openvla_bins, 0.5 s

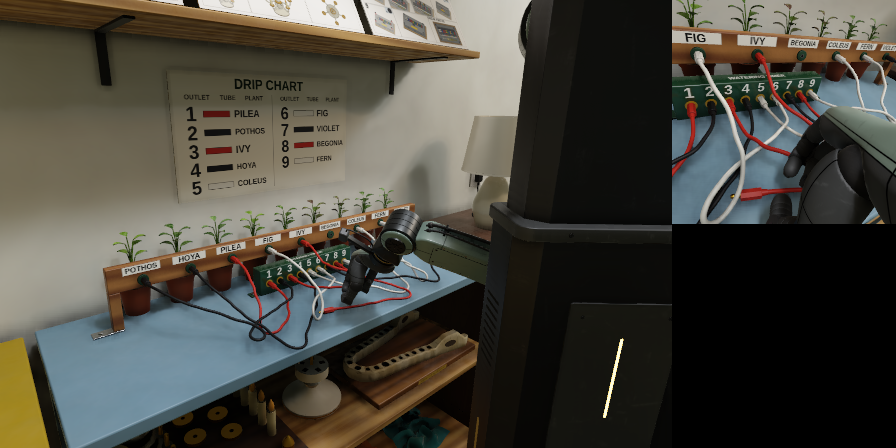R 19 172 986, -42 86 27, 6 -28 96, 11, tips 22 35 129, 23 77 130, 8 53 89, -13 48 80. Base. Camera 1263, 1 -96 -28

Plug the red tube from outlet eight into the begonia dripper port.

109 144 135 130 70 112 24 128 128 128 128 128 128 128 128 128 128 128 128 128 128 128
